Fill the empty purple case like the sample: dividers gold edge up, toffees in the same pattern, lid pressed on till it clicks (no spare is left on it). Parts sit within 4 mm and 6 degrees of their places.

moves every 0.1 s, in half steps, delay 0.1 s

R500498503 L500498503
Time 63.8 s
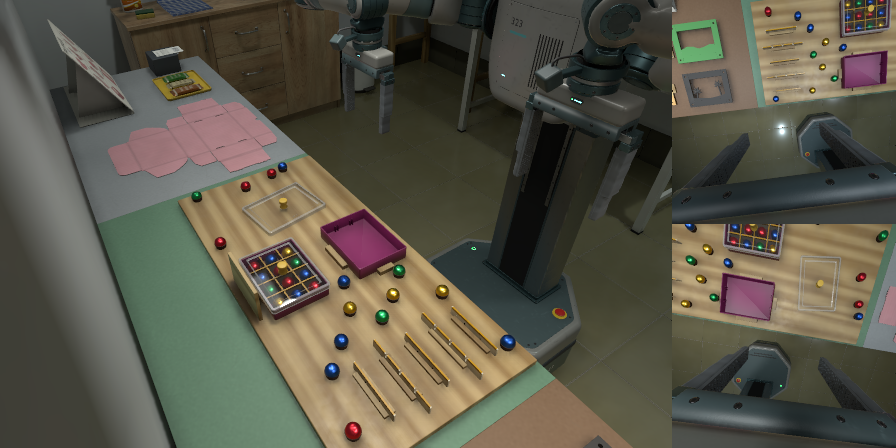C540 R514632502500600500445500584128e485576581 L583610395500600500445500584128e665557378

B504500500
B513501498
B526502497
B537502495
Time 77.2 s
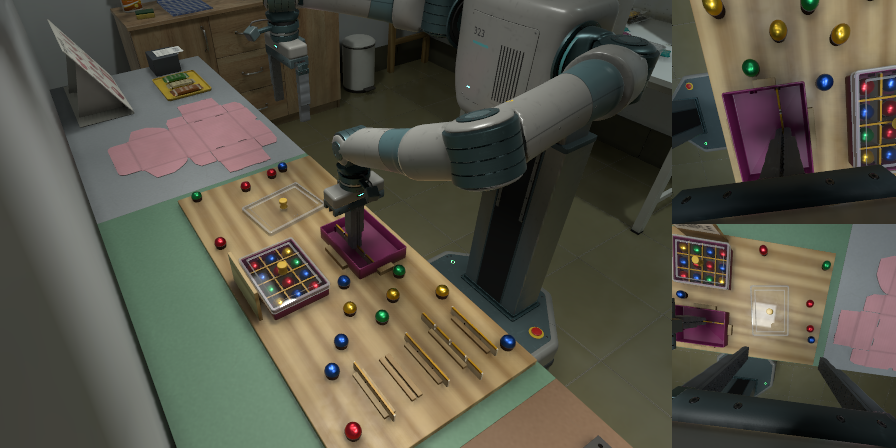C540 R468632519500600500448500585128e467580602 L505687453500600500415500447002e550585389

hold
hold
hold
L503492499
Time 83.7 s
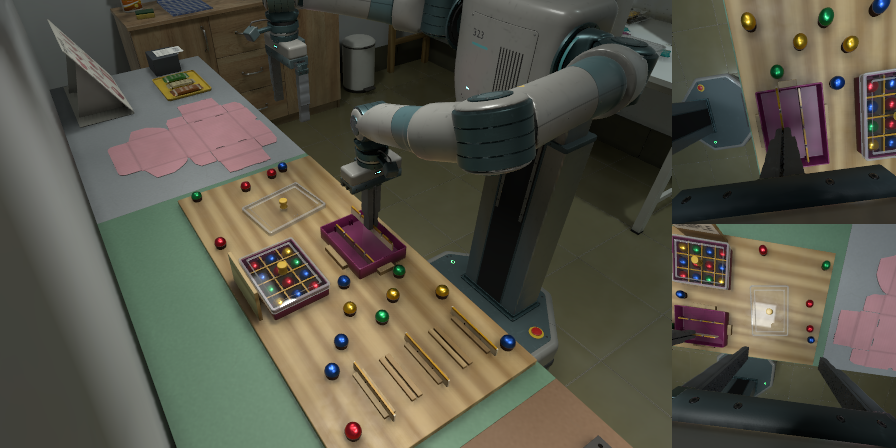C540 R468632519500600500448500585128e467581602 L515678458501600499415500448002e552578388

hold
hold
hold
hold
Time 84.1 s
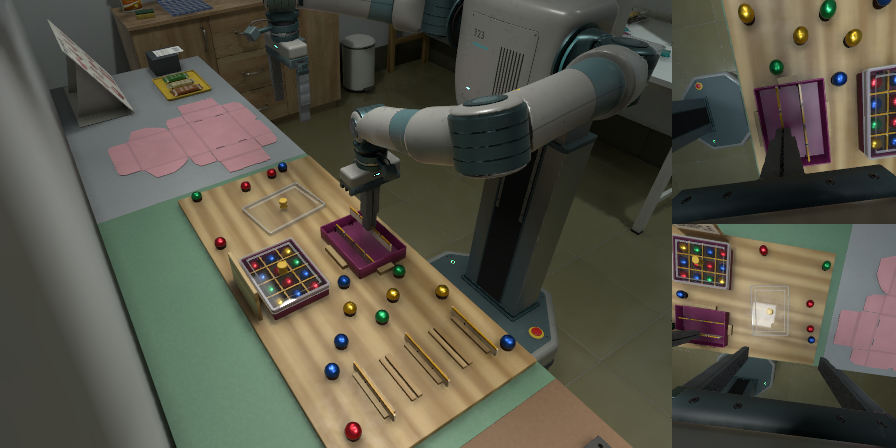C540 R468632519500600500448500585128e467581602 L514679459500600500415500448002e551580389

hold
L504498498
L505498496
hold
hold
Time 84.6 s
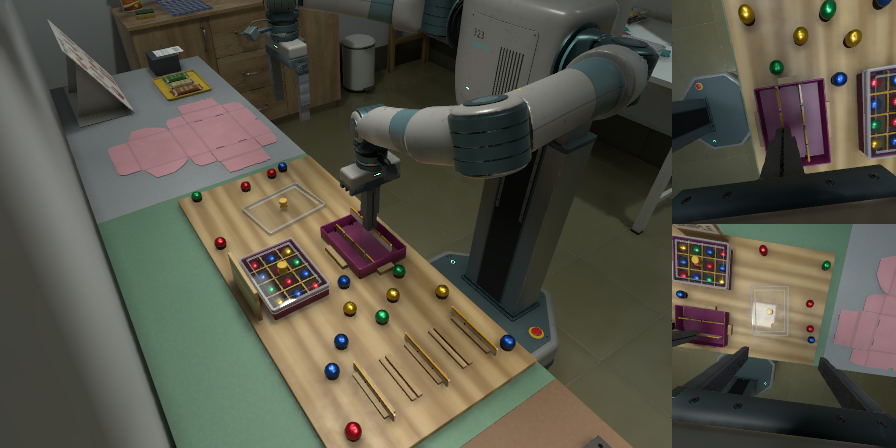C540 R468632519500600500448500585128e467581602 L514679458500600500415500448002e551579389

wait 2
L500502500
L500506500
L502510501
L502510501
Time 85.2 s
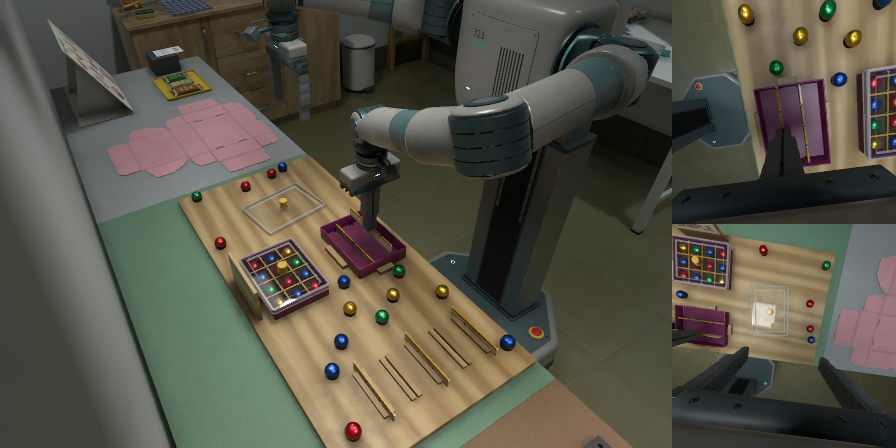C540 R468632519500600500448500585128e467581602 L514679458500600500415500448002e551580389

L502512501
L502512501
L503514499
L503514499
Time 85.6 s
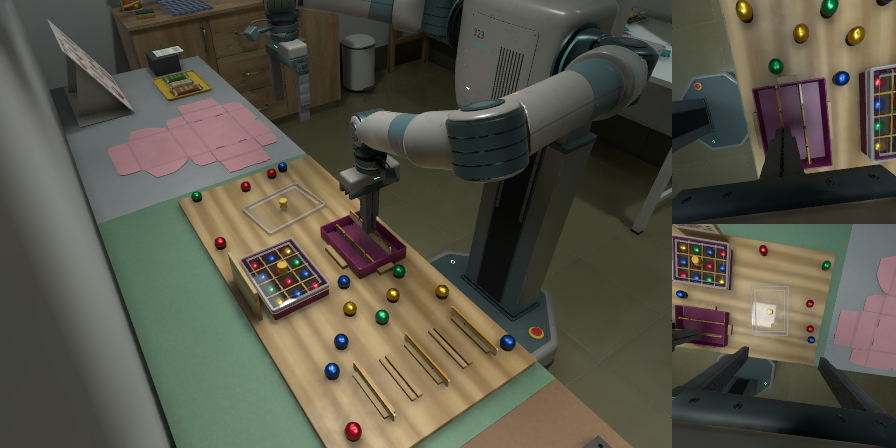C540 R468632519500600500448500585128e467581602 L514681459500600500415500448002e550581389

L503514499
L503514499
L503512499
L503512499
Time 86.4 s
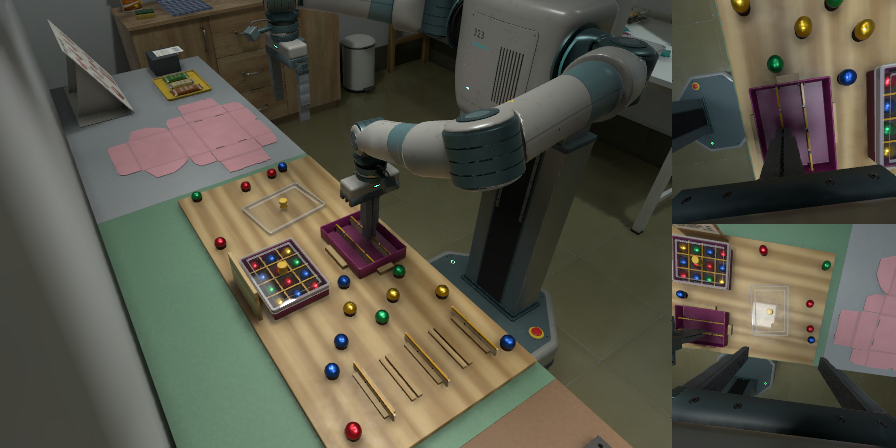C540 R468632519500600500448500585128e467581602 L514687459500600500415500448002e550585389

hold
hold
L503502499500500500524
hold
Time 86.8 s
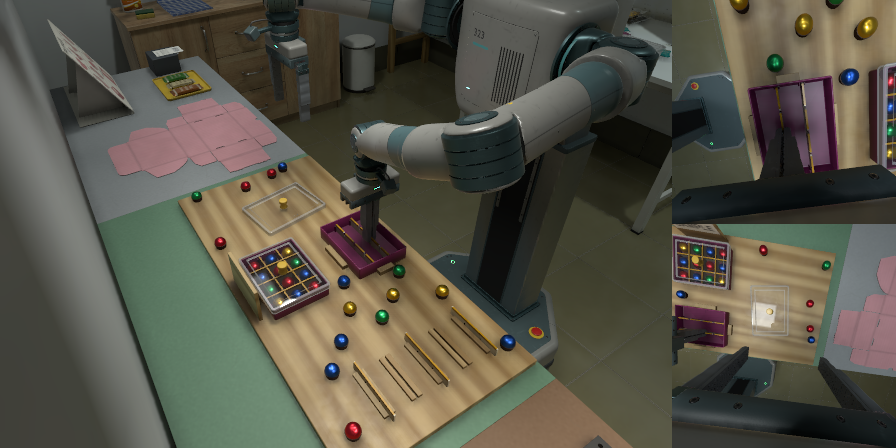C540 R468632519500600500448500585128e467581602 L514688459500600500415500448002e550586390

hold
hold
L502492501
L502472501
L507452493
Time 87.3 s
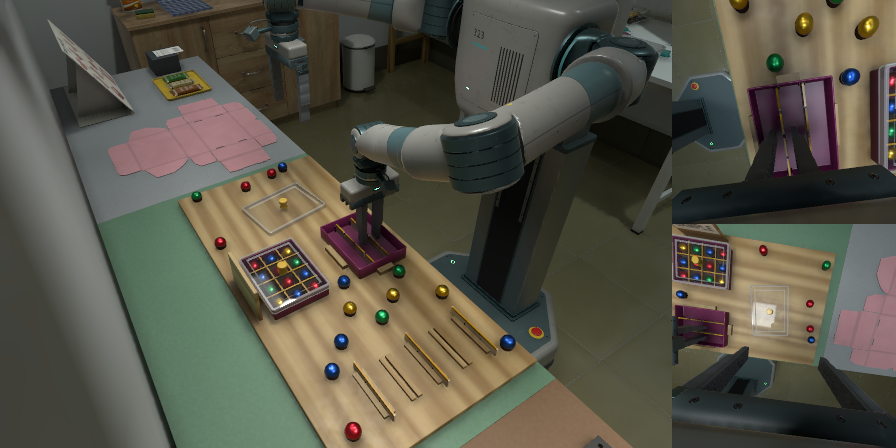C540 R468632519500600500448500585128e467581602 L514688459500600500415500448026e550586390

L524438466
L546440435
L566456407e586462424
L577474393e603474416
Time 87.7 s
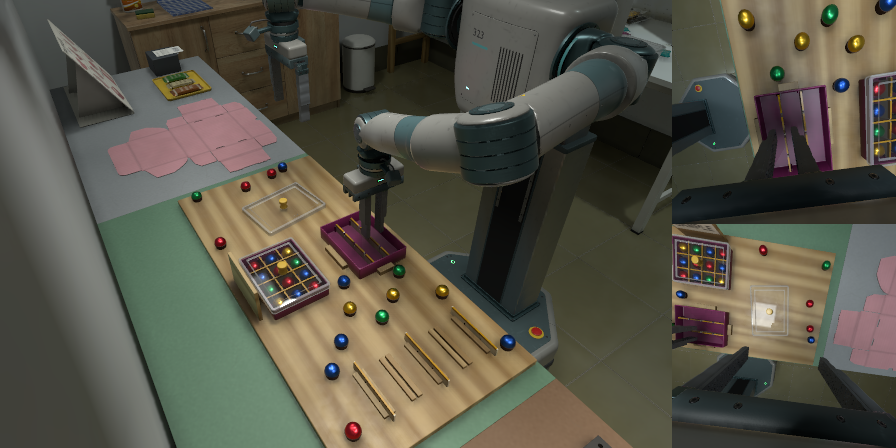C540 R468632519500600500448500585128e467581602 L517679454500600500415500448026e555580385

L582490386e612484417
L585496384
L585498384
L585500384
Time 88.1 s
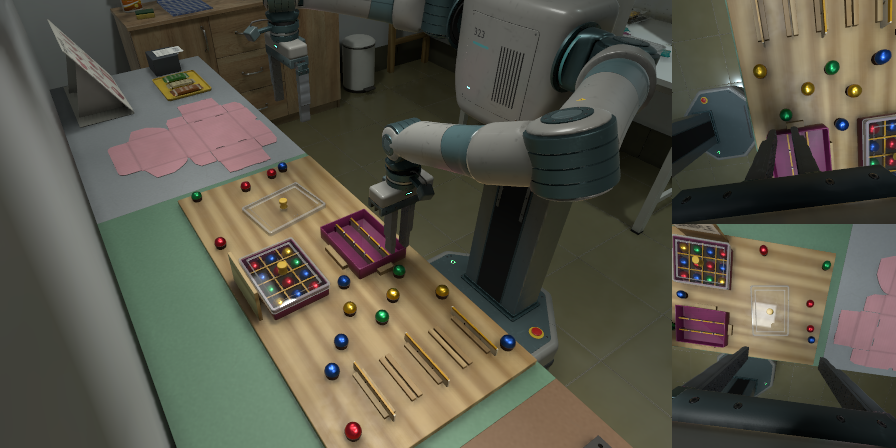C540 R468632519500600500448500585128e467580602 L530676436500600500415500448026e574576370

L584498383e642498441
L584498383e645498450
L583498384e646500460
L584502385e648506468
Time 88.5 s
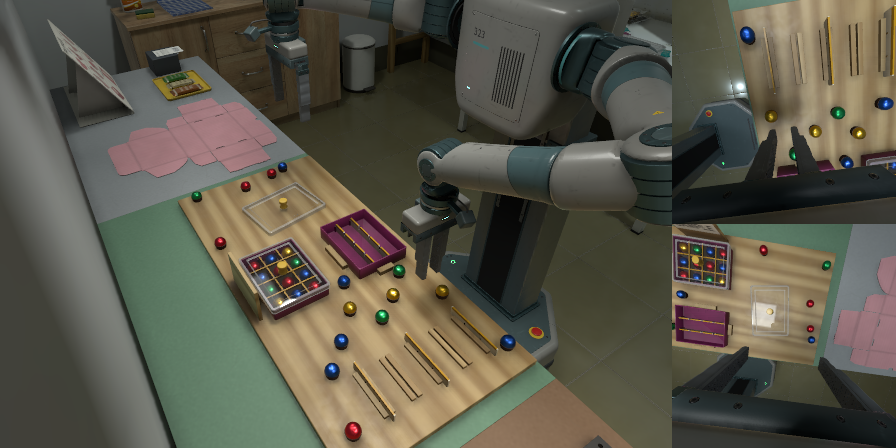C540 R468632519500600500448500585128e467581602 L544676416500600500415500448026e599576359

L582508386
L575518396
L555532424e591536491
L533540455e551540494
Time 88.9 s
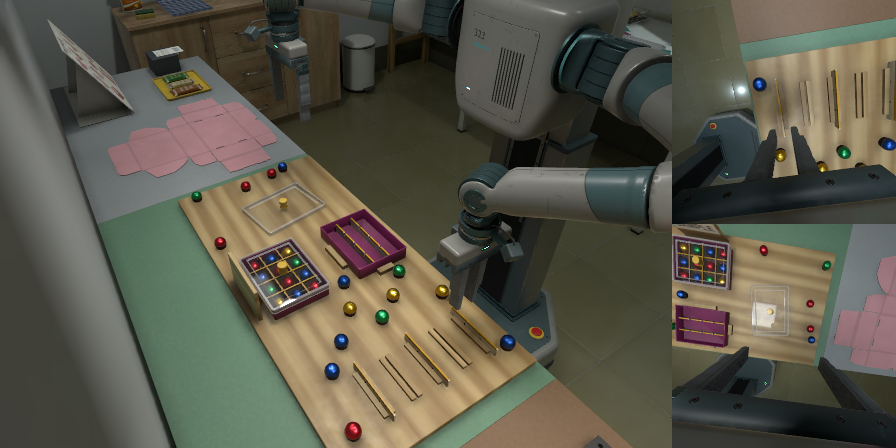C540 R468632518500600500448500585128e467581602 L558678397500600500415500448026e625578354

L516530479e518532497
hold
hold
hold
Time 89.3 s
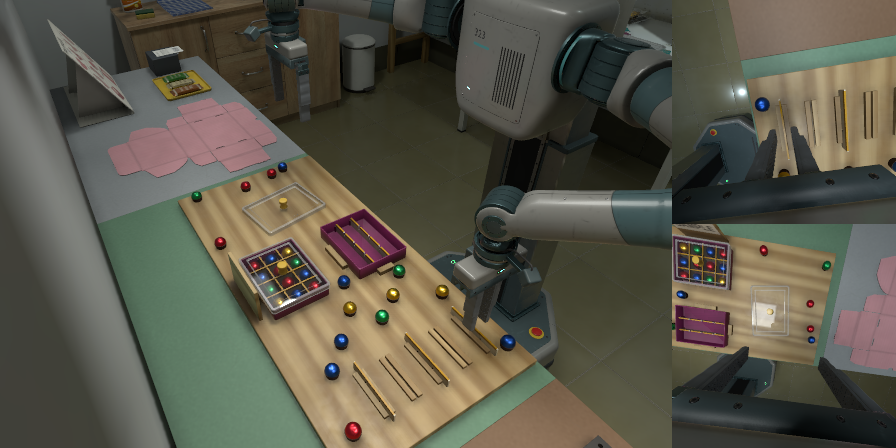C540 R468632518500600500448500585128e467581602 L562683390500600500415500448026e632584354

hold
hold
hold
L500500504
hold
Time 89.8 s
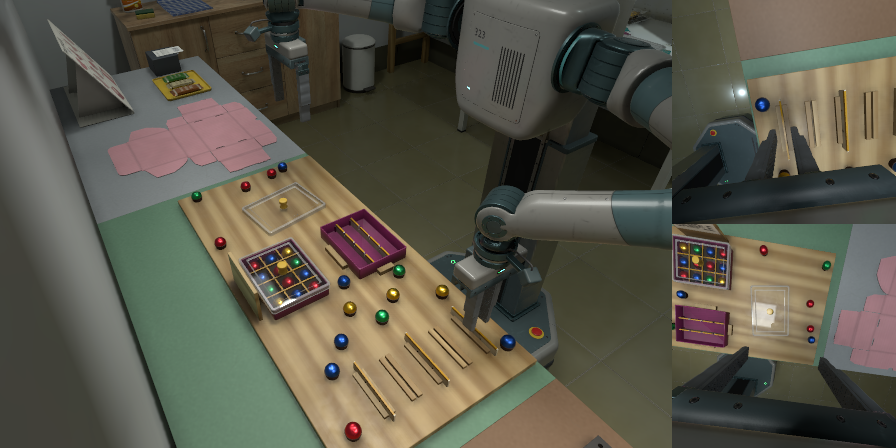C540 R468632518500600500448500585128e467581602 L562683391500600500415500448026e632584354

L500498504
hold
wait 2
L500520500
L501538498
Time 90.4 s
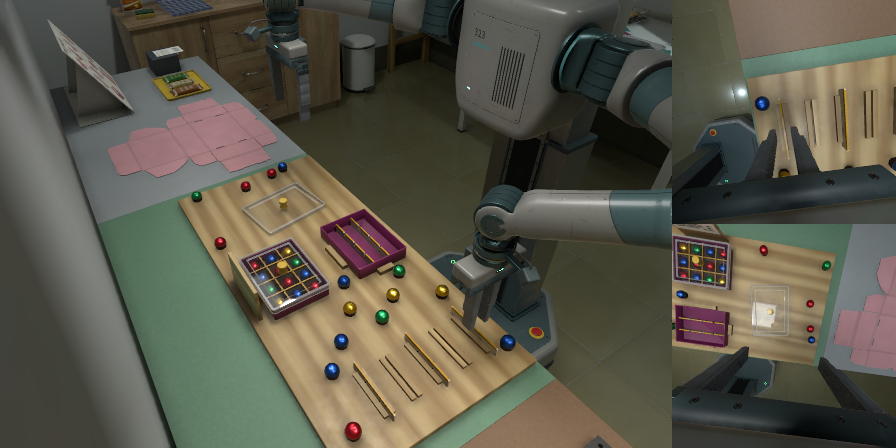C540 R468632518500600500448500585128e467581602 L562683391500600500415500448026e631584354

L501538498
L501522498
hold
hold
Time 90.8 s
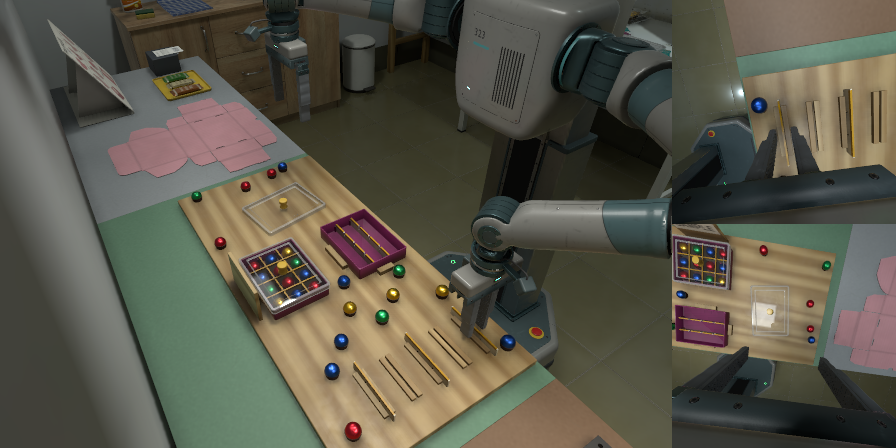C540 R468632518500600500448500585128e467581602 L561689391500600500415500448026e630586354

hold
L502498501500500500474
hold
hold
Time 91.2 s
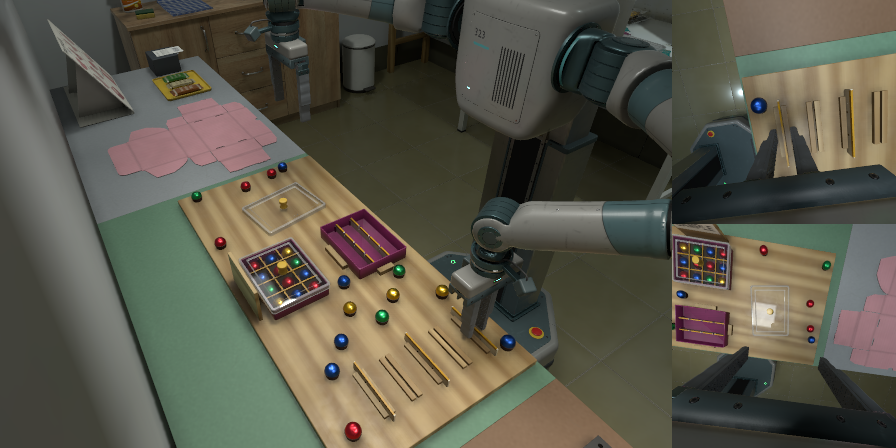C540 R468632518500600500448500585128e467581602 L561689391500600500415500448010e630587354

hold
L501486503
L501466503
L497444508500506500500
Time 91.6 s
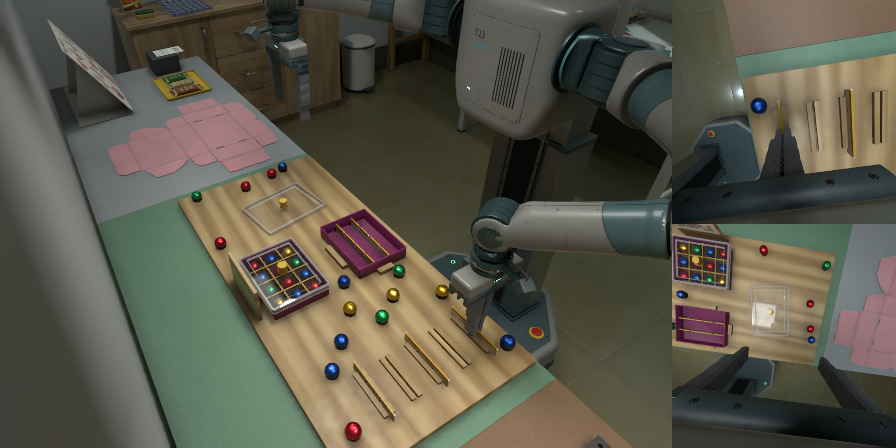C540 R468632518500600500448500585128e467581602 L561688391500600500415500448002e630586354

L488426519500518500500
L475428536500532500500e462462504
L459444557500540500500e430462506
L448464571500544500500
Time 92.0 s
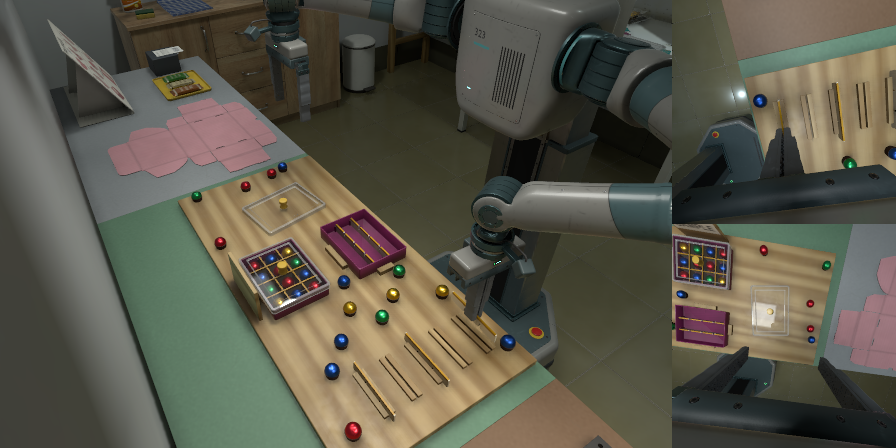C540 R469632518500600500448500585128e467581602 L560678393500600500411500455002e629582354

L440480580500546500500
L439490585500548500500
L439496585500548500500e380490526
L439498585500546500500e382490529
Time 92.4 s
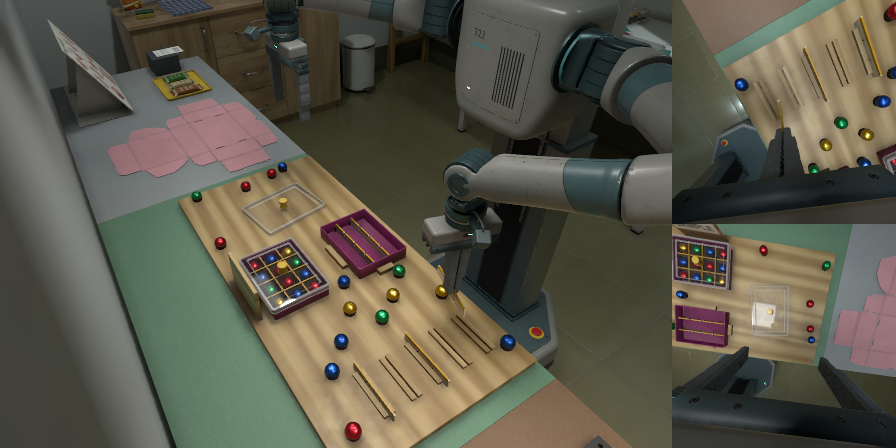C540 R468632518500600500448500585128e467581602 L550674405500600499402500480002e612578356

L438498584502546501500e385492536
L438498584502546501500e390496539
L439500582502548501500e394498544
L440500583502548501500
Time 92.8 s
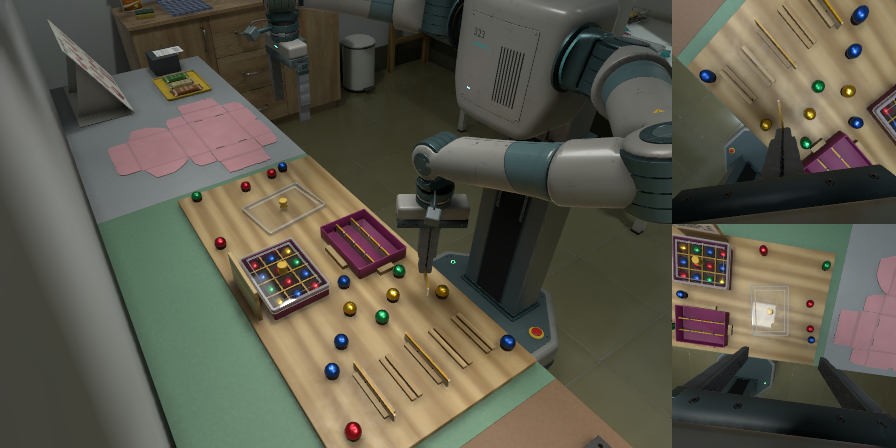C540 R468632519500600500448500585128e467580602 L539673419500600499400500508002e593576361

L440498583500546500500
L440498583500546500500
L439498582501546503500
L439498582502546501500e410504564
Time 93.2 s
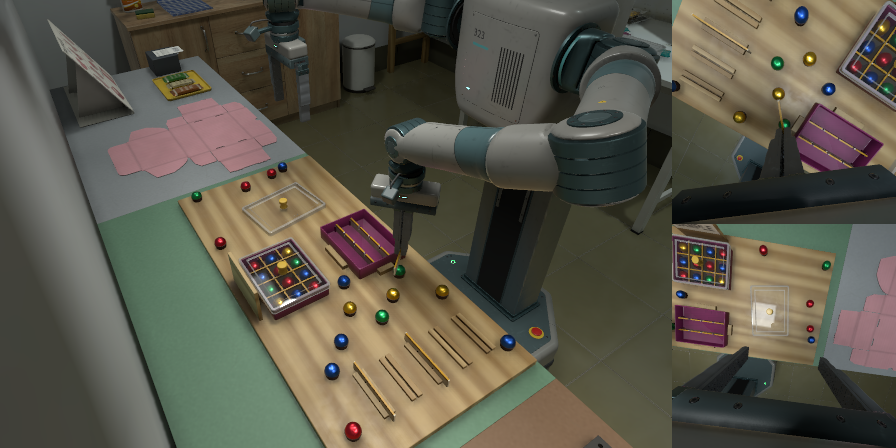C540 R468632519500600500448500585128e467581602 L528674433501600499406501535002e575576370

L440498583502546501500e417500564
L439498585502548501500e417502568
L440500583501548503500
L439502582501546503500
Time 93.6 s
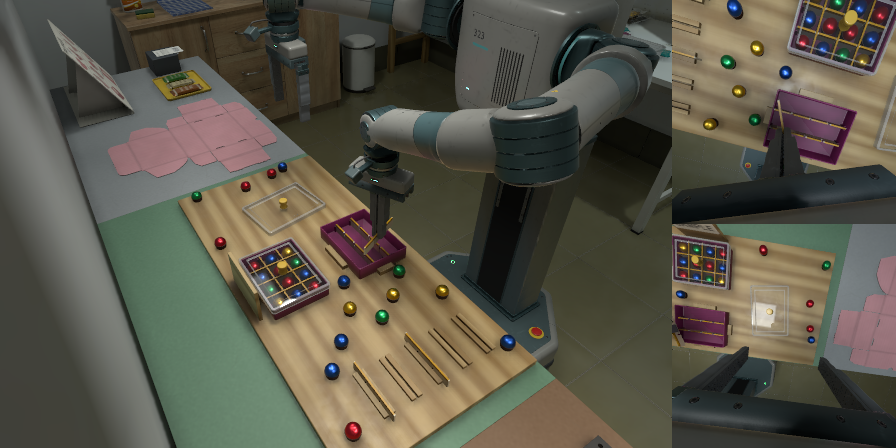C540 R468632519500600500448500585128e467581602 L518674447500600500419500559002e560576380

L440510580501546503500
L448518571500542500500
L462528552500536500500
L478528531501524503500
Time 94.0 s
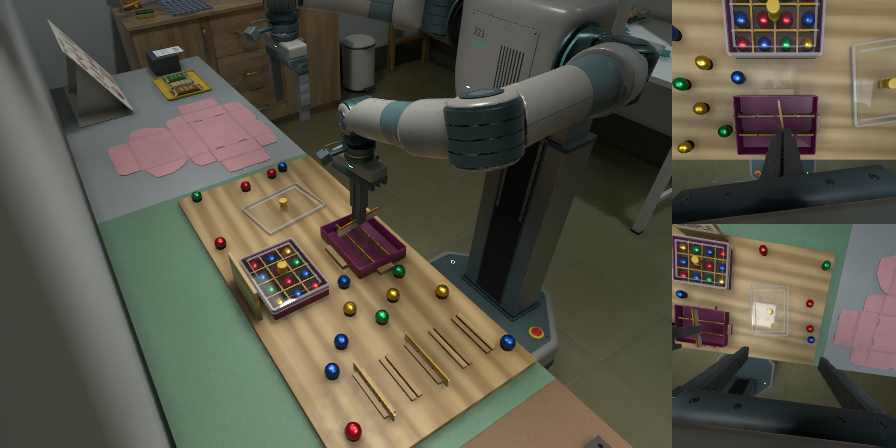C540 R468632519500600500448500585128e467580602 L507675461500600500438500579002e548579392

L491518514501514503500
hold
hold
hold
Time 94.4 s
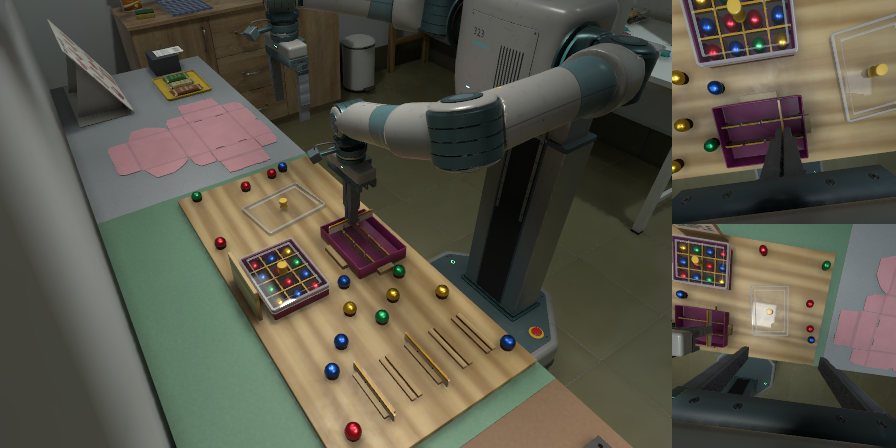C540 R468632519500600500448500585128e467580602 L504679465500600500447500585002e545582396

hold
hold
hold
L504498498
L505498496
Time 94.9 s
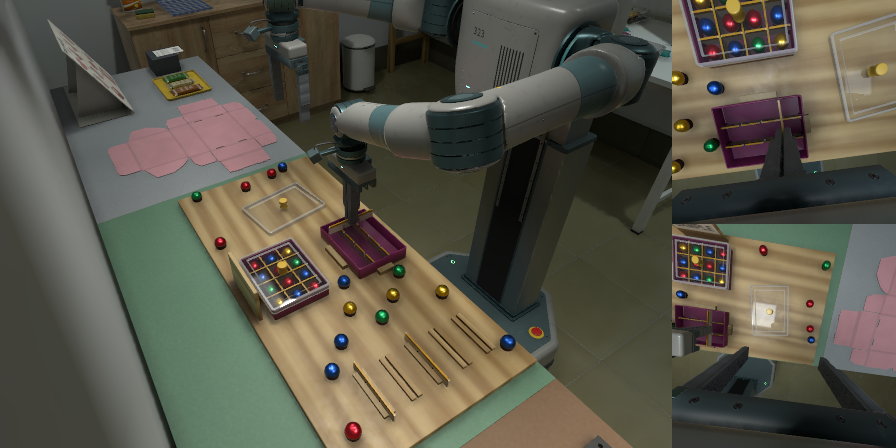C540 R468632519500600500448500585128e467580602 L504679465500600500447500585002e545582396

hold
hold
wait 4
L503500499
L503504502
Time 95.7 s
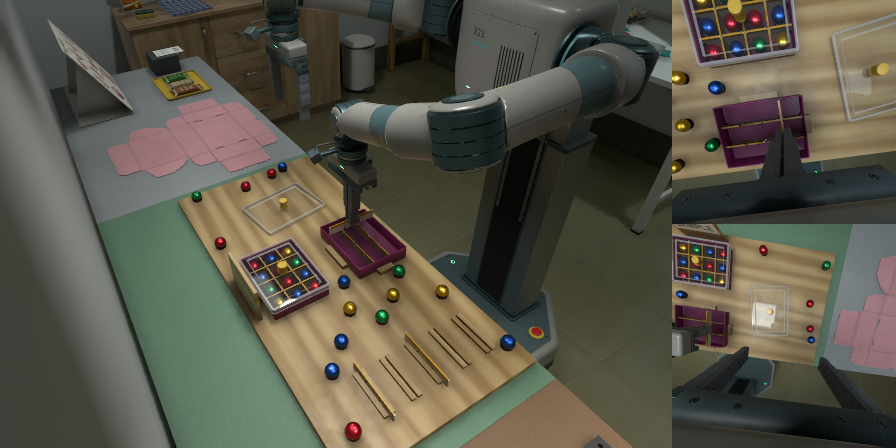C540 R468632519500600500448500585128e467580602 L504679464500600500447500585002e545582396

L503508502
L503510502
L503512499
L503512499
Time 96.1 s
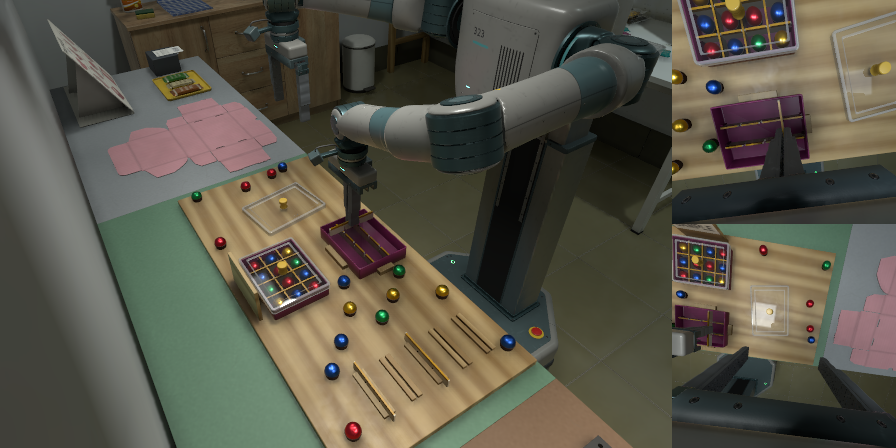C540 R468632519500600500448500585128e467580602 L504680465500600500447500585002e545583396

L503512499
L503512499
L503514499
L503514499
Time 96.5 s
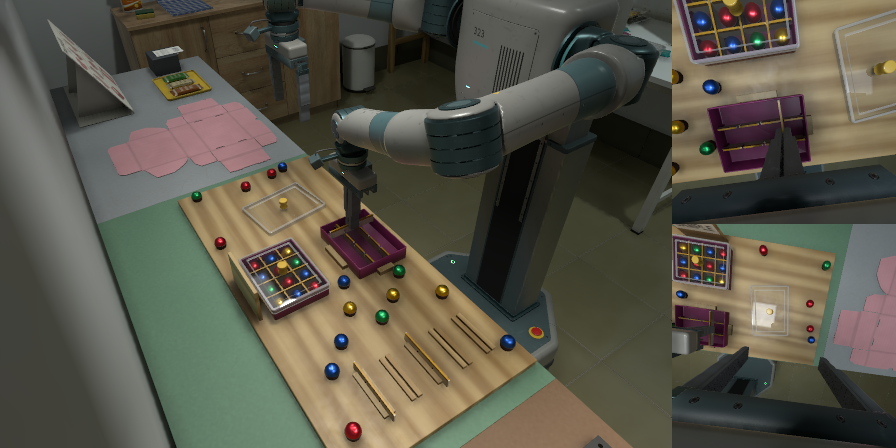C540 R468632519500600500448500585128e467580602 L504683465500600500447500585002e544584396

L503514499
L503512499
L503512499
L503512499
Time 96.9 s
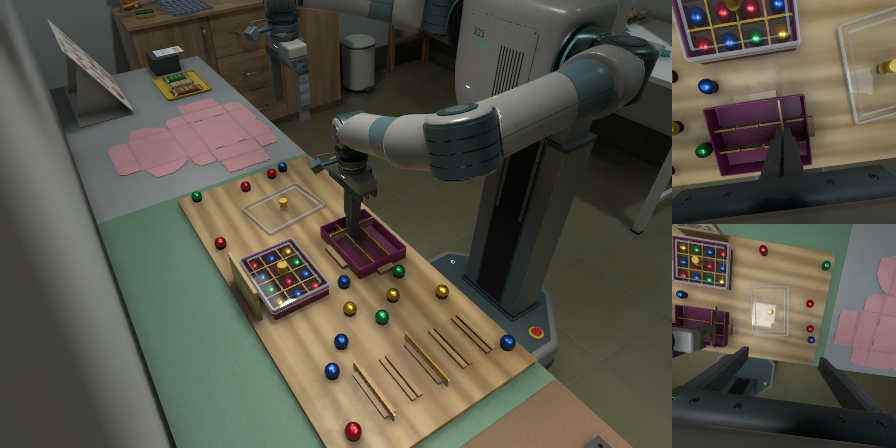C540 R468632519500600500448500585128e467580602 L504685465500600500447500585002e544586396

L503514499
L503512499
L503508499
hold
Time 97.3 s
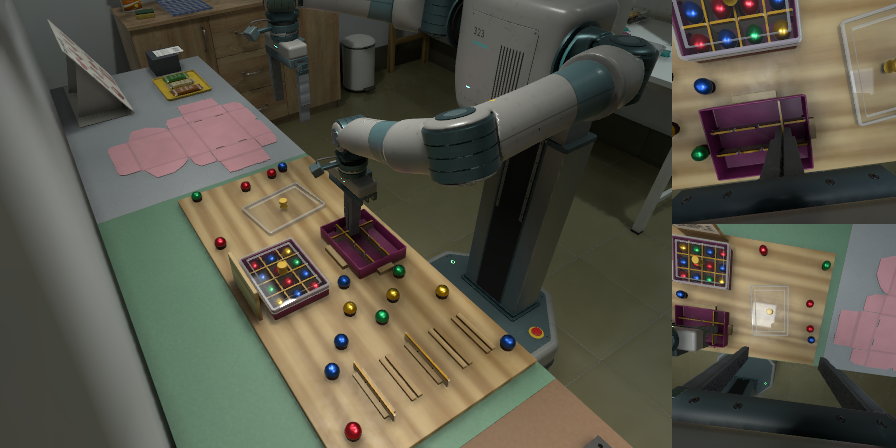C540 R468632519500600500448500585128e467580602 L504688465500600500447500585002e544588397

hold
L502502501500500500524
hold
hold
hold
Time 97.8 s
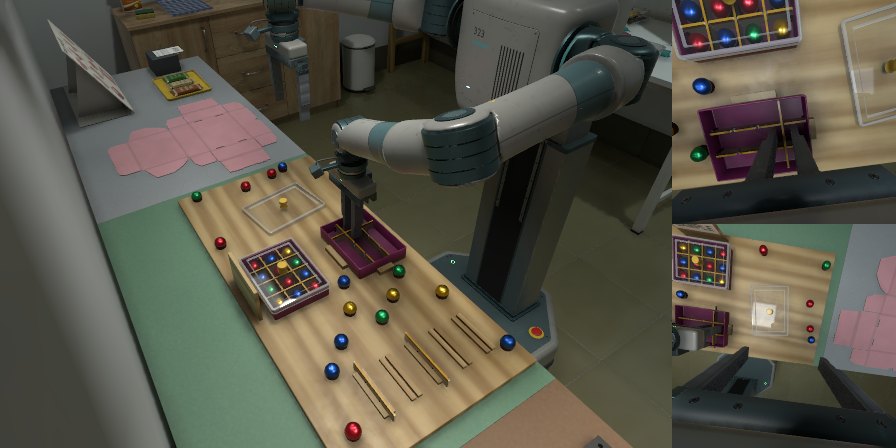C540 R468632519500600500448500585128e467580602 L504688465500600500447500585026e544588397

L503492499
L503474499
L506454494500496500500
L512440474500484500500
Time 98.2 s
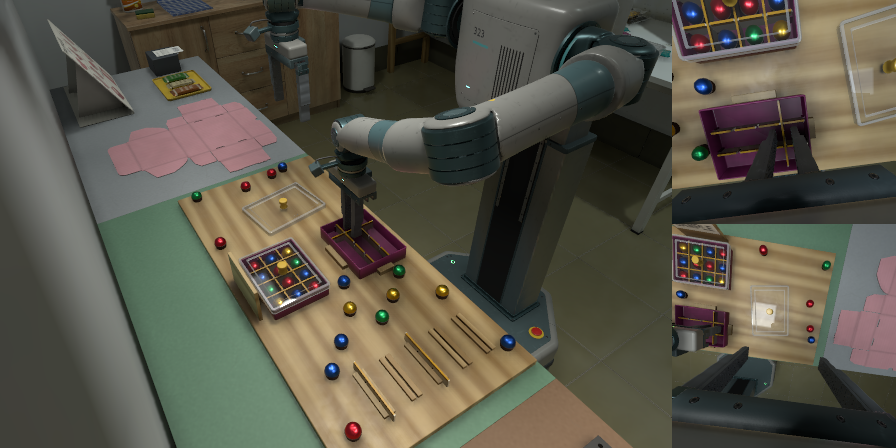C540 R468632519500600500448500585128e467580602 L504686465500600500447500585026e544588397

L519440451500470500500
L527454427500460500500
L534472413500454500500
L537488405500454500500
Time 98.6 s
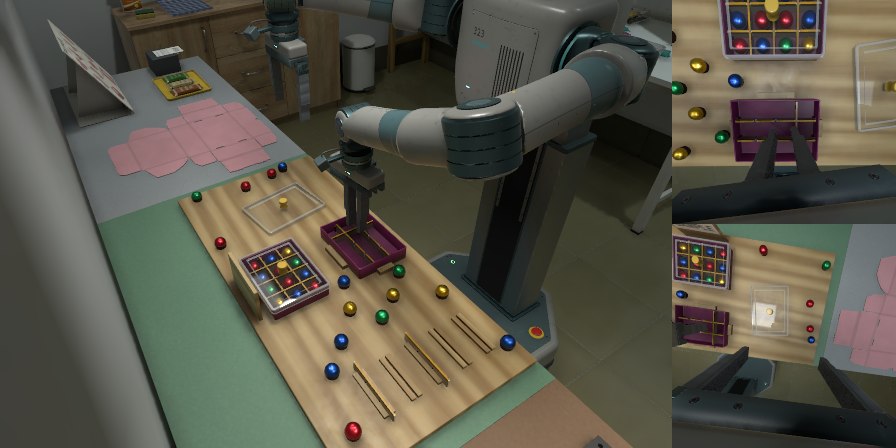C540 R468632519500600500448500585128e467580602 L507677457500600500434500575026e549581391

L536496402500454500500
L536498402500454500500e574494436
L536498402500452500500e576492439
L539498401500452500500
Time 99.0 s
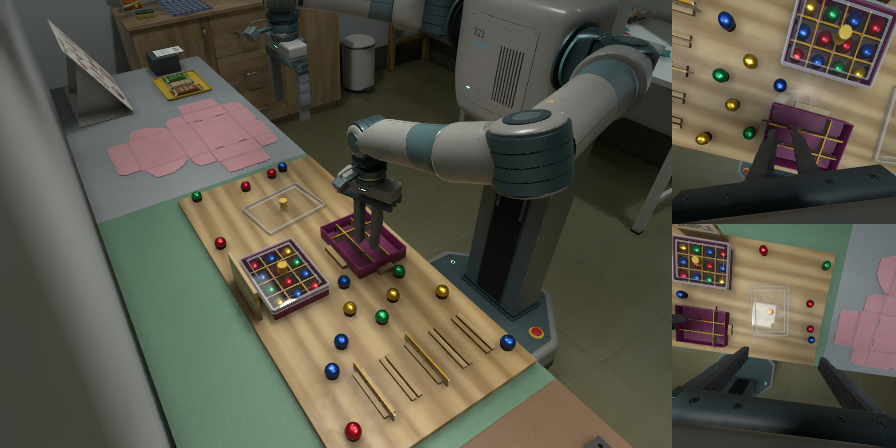C540 R468632519500600500448500585128e467580602 L513677440499600500416500554026e561580379

L537498400500454500500
L537498400500454500500
L536498402500454500500
L538498403498454499500e575498460
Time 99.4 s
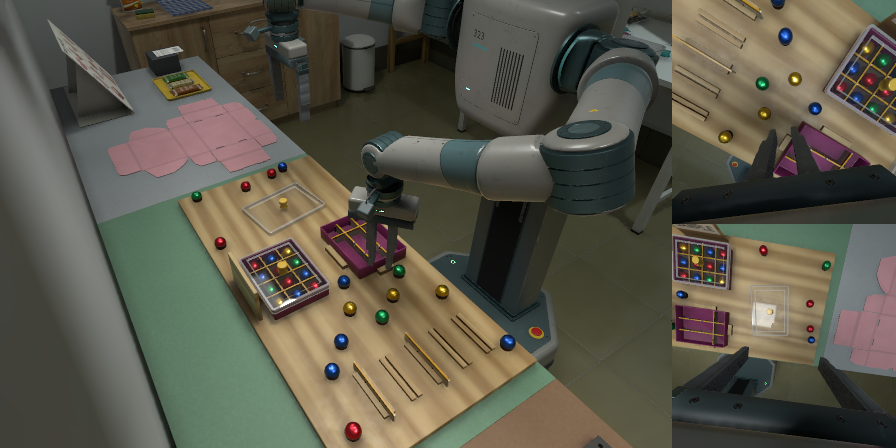C540 R468632519500600500448500585128e467581602 L519676423499600500404499529026e575580369

L538498403498454499500e576498463
L536498402498454499500e576496465
L536500402500452500500
L537500400500452500500
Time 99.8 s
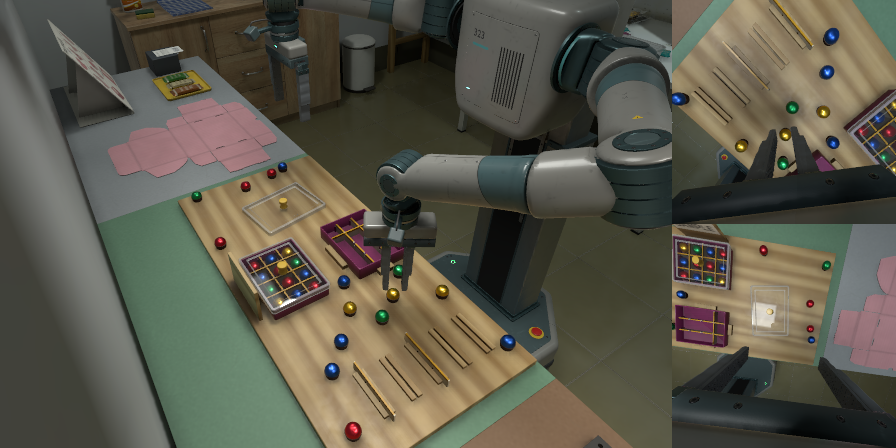C540 R468632519500600500448500585128e467581602 L525676407500600500400500502026e589579362

L537500400500454500500
L538500403500454500500
L535502404498454499500
L537508405498454499500e555506488
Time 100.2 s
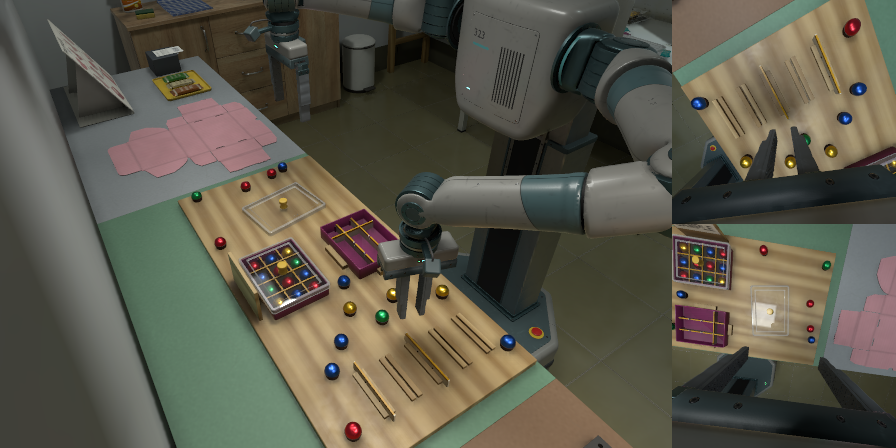C540 R468632518500600500448500585128e467581602 L531677390500600500403500475026e603580357

L533518410498456499500e550510489
L526530433500462500500e530514493
L517536459500472500500
L508528484
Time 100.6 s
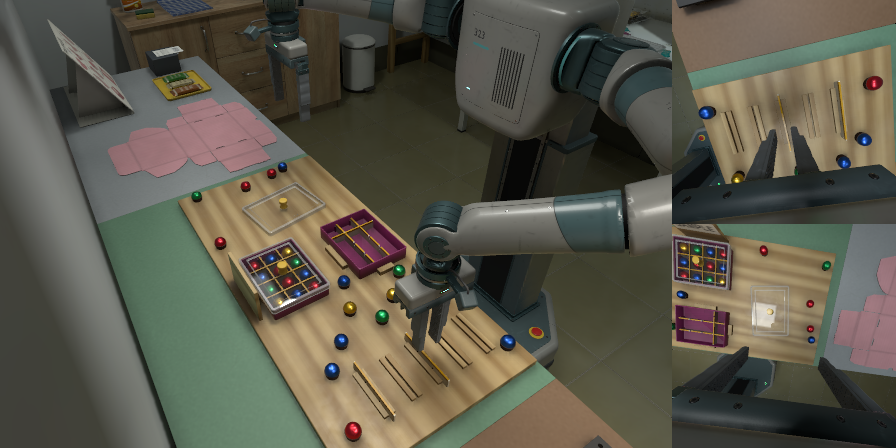C540 R468632518500600500448500585128e467581602 L536680376500600501413500452026e613582355

L503514495497494501500
hold
hold
L502498501500500500500
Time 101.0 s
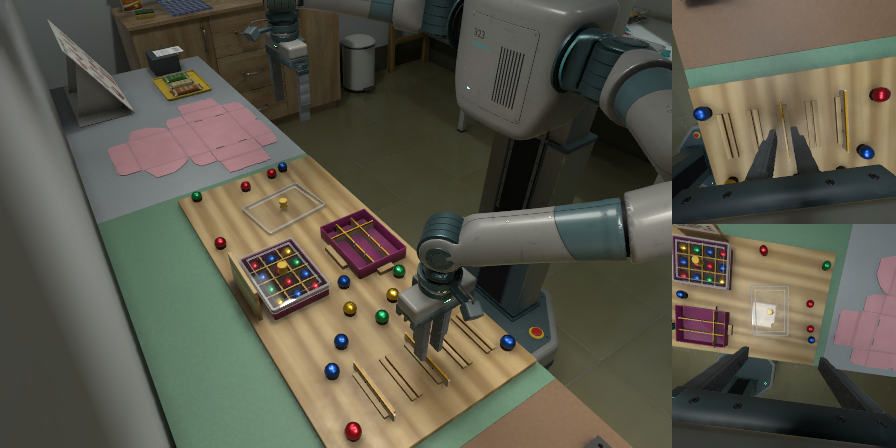C540 R468632518500600500448500585128e467581602 L536683375500600500415500448026e613584355

hold
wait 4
L501498503
hold
hold
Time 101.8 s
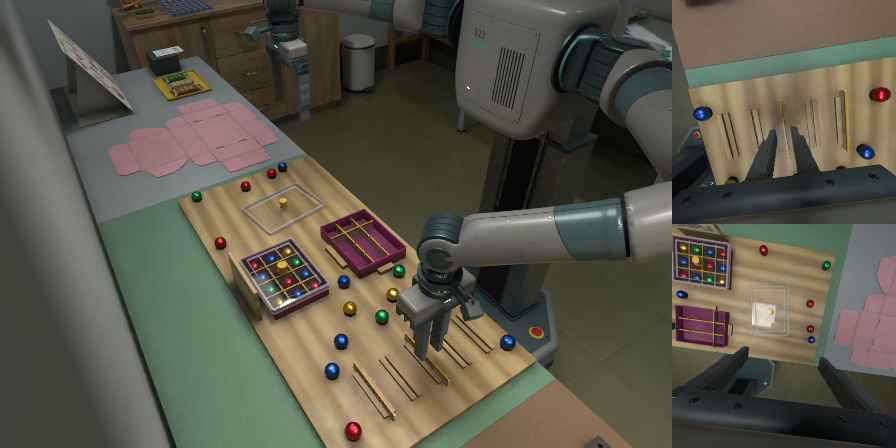C540 R468632518500600500448500585128e467580602 L536683375500600500415500448026e613584355

hold
L502520501
L500538500
L500538500
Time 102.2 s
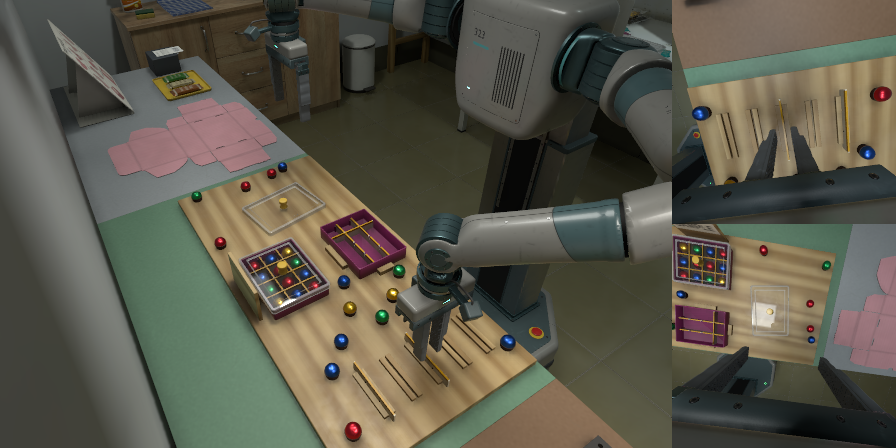C540 R468632518500600500448500585128e467580602 L536685375500600500415500448026e613584355

hold
hold
hold
L502498501500500500474
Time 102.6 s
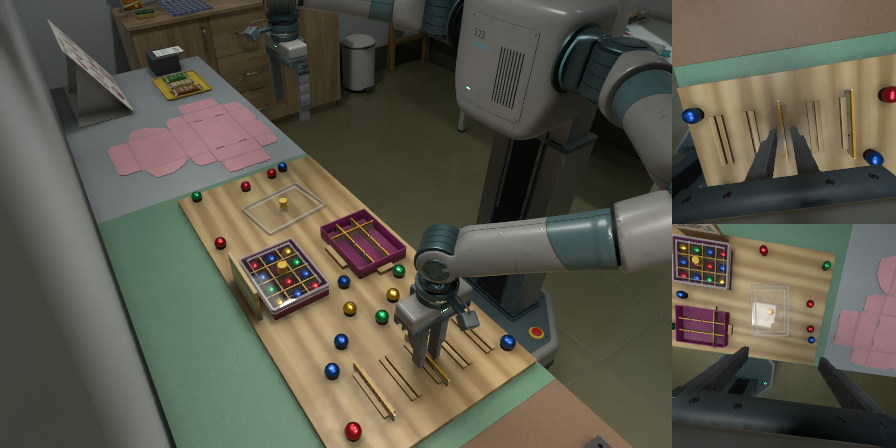C540 R468632518500600500448500585128e467580602 L536689375500600500415500448026e611587355

hold
hold
hold
L502494501
